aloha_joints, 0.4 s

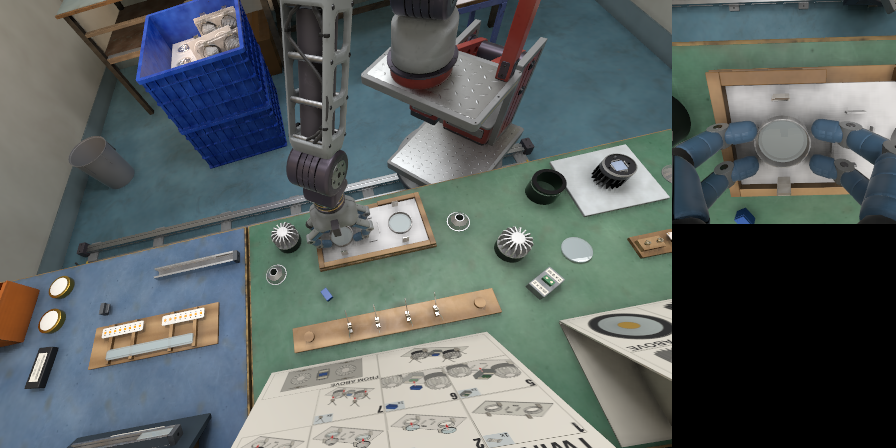R joints -15 39 116 0 25 -126, 756 125 17, -1 0 -100, -78 63 0, 46, tips 18 -30 130, 18 32 131, -18 31 130, -18 -32 130. Torso joints 412. Base. Camera 926 407 655, -25 -43 -87, -66 73 -17
[-0.258, 0.687, 2.025, -0.005, 0.437, -2.202, 0.36, 0.018, -0.030, 0.130, 0.018, 0.032, 0.131, -0.018, 0.031, 0.130, -0.018, -0.032, 0.130, 0.412, 0.000, 0.000, 0.000]

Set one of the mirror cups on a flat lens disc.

[-0.250, 0.672, 2.009, -0.005, 0.468, -2.211, 0.36, 0.018, -0.031, 0.130, 0.018, 0.031, 0.131, -0.018, 0.031, 0.131, -0.018, -0.031, 0.130, 0.412, 0.000, 0.000, 0.000]
